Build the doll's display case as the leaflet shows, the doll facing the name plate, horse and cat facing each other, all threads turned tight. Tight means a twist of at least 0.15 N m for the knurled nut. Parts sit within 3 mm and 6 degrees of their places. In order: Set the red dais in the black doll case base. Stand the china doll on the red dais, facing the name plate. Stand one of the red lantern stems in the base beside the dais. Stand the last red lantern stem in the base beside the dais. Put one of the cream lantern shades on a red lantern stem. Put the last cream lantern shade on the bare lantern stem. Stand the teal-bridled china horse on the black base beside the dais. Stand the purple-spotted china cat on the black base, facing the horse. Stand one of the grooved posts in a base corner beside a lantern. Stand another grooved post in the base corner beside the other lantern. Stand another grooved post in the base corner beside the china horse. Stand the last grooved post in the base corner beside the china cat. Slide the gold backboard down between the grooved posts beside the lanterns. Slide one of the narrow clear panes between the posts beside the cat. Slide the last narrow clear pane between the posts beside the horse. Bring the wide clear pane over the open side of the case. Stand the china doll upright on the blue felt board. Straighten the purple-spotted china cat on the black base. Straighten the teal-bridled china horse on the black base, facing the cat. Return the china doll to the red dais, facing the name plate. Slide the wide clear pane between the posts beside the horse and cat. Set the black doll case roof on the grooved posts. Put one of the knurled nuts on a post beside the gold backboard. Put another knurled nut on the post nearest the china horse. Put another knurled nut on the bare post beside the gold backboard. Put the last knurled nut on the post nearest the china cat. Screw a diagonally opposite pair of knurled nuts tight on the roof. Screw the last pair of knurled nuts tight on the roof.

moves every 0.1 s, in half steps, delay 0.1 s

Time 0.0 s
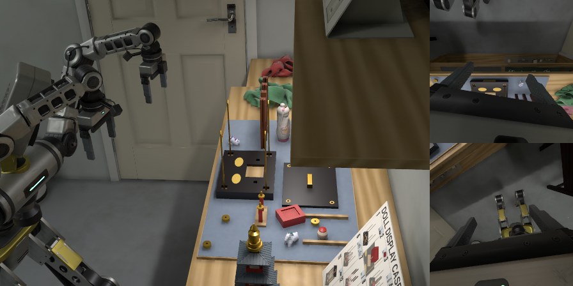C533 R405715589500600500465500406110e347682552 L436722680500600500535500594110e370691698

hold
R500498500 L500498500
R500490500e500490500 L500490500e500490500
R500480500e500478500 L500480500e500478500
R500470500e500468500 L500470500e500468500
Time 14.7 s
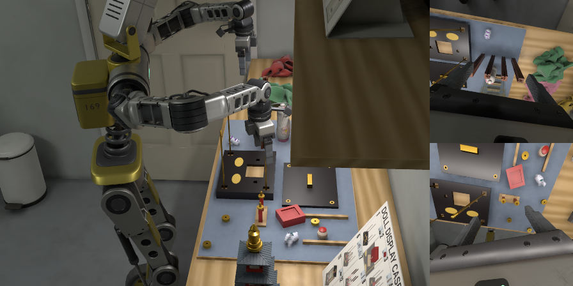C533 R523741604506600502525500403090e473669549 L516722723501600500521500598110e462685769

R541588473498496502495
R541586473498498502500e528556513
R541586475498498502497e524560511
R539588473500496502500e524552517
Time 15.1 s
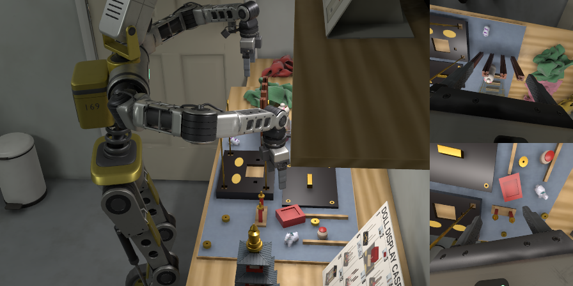C533 R533763597503600501528500404082e480682552 L518723723500600500521500598110e464686767

R539584475500496502500e525540525
R533572478498496502500 L500500500
R526554483498496502500
R515530490
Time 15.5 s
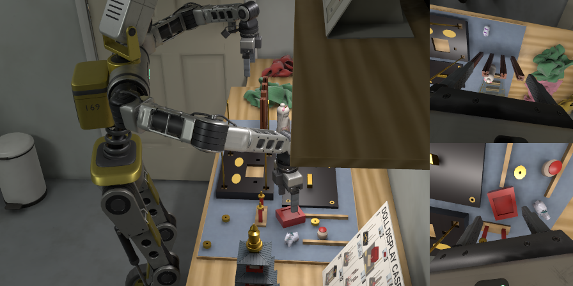C533 R540779592500600500531500405082e485691558 L518723723500600500521500598110e464686767

R504508498500500500500
R500498500
hold
R500502500
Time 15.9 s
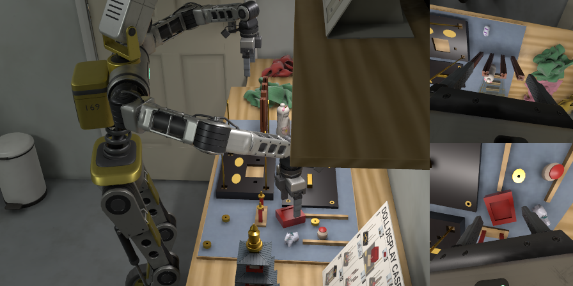C533 R541780591500600500531500405082e486692558 L518723723500600500521500598110e464686767

R500518500
R500534500
R500540500
R500536502
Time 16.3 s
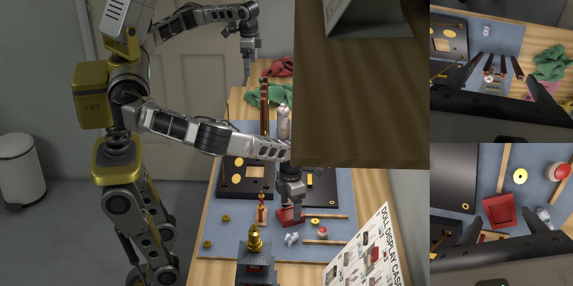C533 R541785591500600500531500405082e486694559 L518723723500600500521500598110e464686767

R500520500
hold
R500500500
R500500500500500500460
R500500500500500500460
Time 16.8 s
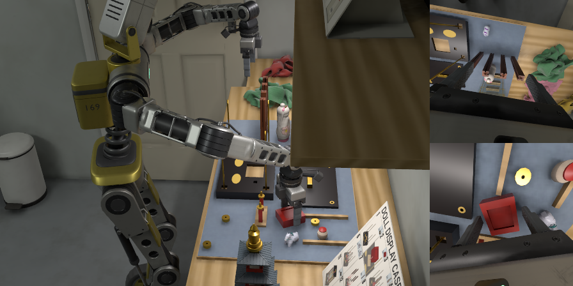C533 R541789591500600500531500405082e487696561 L518723723500600500521500598110e464686767

R500500500500500500460
R500500500500500500460
R500500500500500500490
R500500500500500500490
R500500500500500500490
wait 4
R500468500
R500436500500504500500
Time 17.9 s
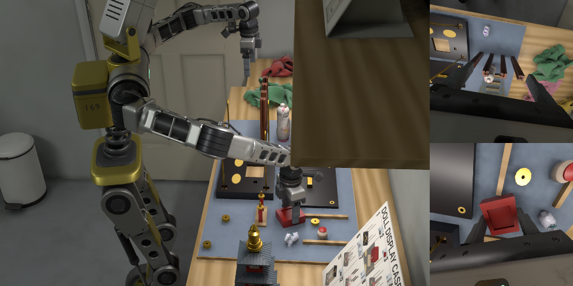C533 R541789591500600500531500405060e487696561 L518723723500600500521500598110e464686767

R501426504500518500500
R501430508500530502500
R504432514500536502500e496460499
R504432518500538500500
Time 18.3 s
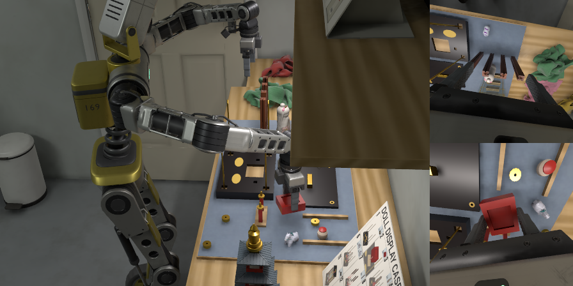C533 R541774592500600500519500402060e485689557 L518723723500600500521500598110e464686767

R505434526500536500500
R508438533500536500500
R509440541500536500500
R508442549500538500500
